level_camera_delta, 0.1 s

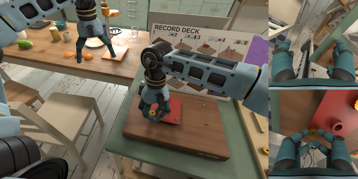R 72 408 264, 5 98 -20, 97 0 24, 18, tips 18 -17 131, 19 17 131, -19 7 127, -19 -5 127. L -150 277 459, -1 100 0, 95 1 32, 112, tips 19 66 131, 19 -66 131, -19 -66 131, -19 66 131. Base. Camera 492, 0 72 70, 100 0 0

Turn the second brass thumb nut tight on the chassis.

R490500500500567500485t500512496i500480492m500493497r500506497 L500500500i500500500 B500500500
